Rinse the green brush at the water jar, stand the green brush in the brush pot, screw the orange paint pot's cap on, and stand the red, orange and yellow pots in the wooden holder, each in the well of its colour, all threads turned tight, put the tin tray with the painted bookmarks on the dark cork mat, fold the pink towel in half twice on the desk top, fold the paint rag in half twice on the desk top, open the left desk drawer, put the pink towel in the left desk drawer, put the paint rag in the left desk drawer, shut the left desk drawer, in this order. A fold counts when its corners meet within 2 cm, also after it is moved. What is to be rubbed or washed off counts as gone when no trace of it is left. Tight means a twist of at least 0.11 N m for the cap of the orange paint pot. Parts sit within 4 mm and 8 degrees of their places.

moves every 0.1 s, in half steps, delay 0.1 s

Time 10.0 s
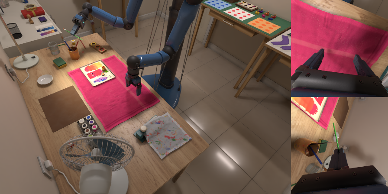C550 R379674535461546420509416447004e474680594 L491718446500600500568500427094e550678497

hold
R481494507491508491500
R461488511479516482500
R455488515473518480500
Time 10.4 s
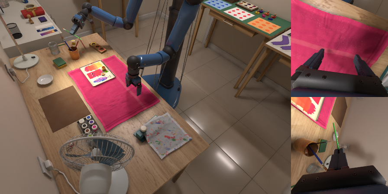C550 R377673536459544420503413451004e474680594 L491718446500600500568500427094e550678497

R457490515473516478500
R457490515475516478500
R457490515475516478500
R459492515473514478500
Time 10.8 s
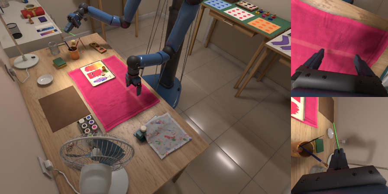C550 R367671539456534417483406470004e468678595 L491718446500600500568500427094e550678497

R459494513473514478500
R459496513475514478500
R459496513476514476500
R459498513476514476500
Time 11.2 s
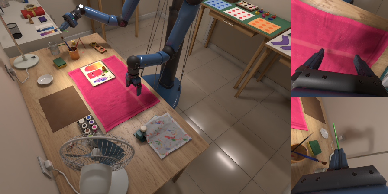C550 R357670542452526416464407492004e463676596 L491718446500600500568500427094e550678497

R459500515476512476500
R457504517476512476500
R457504517476512474500
R457506515476512474500
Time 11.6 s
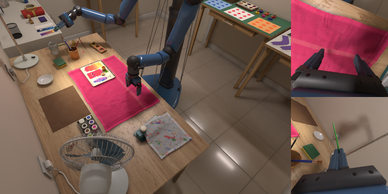C550 R348671546449519416448416513004e458673597 L491718446500600500568500427094e550678497

R457506513478512474500
R461506513478512474500
R463508513476512474500
R465508512476512474500
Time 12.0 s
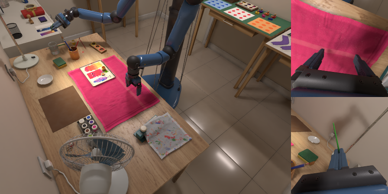C550 R339672549445514418434432532004e452669598 L491718446500600500568500427094e550678497

R467510510478512474500
R470510506478512474500
R474510504476510474500
R480512501474510476500
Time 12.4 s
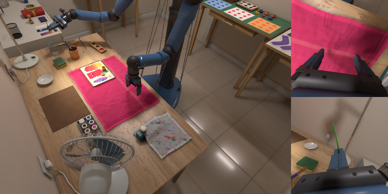C550 R331675550440511421425457551004e446665598 L491718446500600500568500427094e550678497

R484516499476510476500
R484516499476510474500
R486518499476510474500
R490520497478508476500
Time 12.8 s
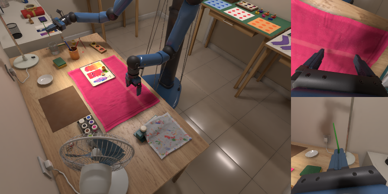C550 R327679550436508424424483562004e444663597 L491718446500600500568500427094e550678497

R492518499481508481500
R494514500487506485500
R496510500491504489500
hold
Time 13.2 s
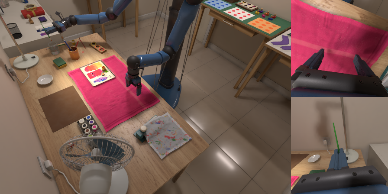C550 R326682550433507426425498567004e443663597 L491718446500600500568500427094e550678497

R500500500
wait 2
R500514500
R500532500
R500544500
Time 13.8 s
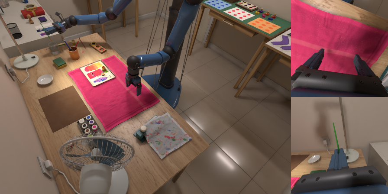C550 R326684550433507426426500567004e443662596 L491718446500600500568500427094e550678497

R500550500
R500550500
R500548500
R500536500e438428498
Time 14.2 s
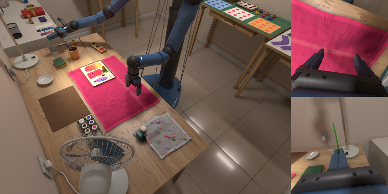C550 R326694550433507426426500567004e438657596 L491718446500600500568500427094e550678497

R502516500e448432498
Re474464498
R502502500e496488500
R502500502e500498500
